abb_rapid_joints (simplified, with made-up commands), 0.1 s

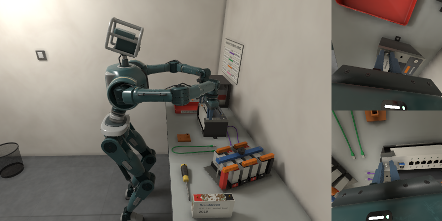R joints 99 26 -101 78 -80 85 -140, 540 -131 139, 0 0 -100, -17 99 0, 16. L joints 92 23 -89 76 -88 92 146, 538 104 140, -1 0 -100, 100 4 -1, 15. Torso joints 391. Base. Camera 250 -1205 712, 2 90 -44, 100 -2 0
T_ROB_R: MoveAbsJ [99.5,26.2,-101.1,77.5,-80.0,85.2,-139.6], v10, fine, tool0;
T_ROB_R: g_MoveTo 16.4;
T_ROB_L: MoveAbsJ [92.1,23.0,-89.2,76.0,-88.1,92.3,145.5], v10, fine, tool0;
T_ROB_L: g_MoveTo 15.5;
Set_torso [390.8];
Set_base [0.0,0.0,0.0];

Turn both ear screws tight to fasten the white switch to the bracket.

T_ROB_R: MoveAbsJ [98.6,26.3,-100.0,77.4,-80.9,85.7,-154.3], v50, fine, tool0;
T_ROB_R: g_MoveTo 0.4;
T_ROB_L: MoveAbsJ [92.2,22.7,-89.3,75.7,-88.2,92.6,160.2], v20, fine, tool0;
T_ROB_L: g_MoveTo 0.5;
Set_base [-0.1,0.0,0.0];
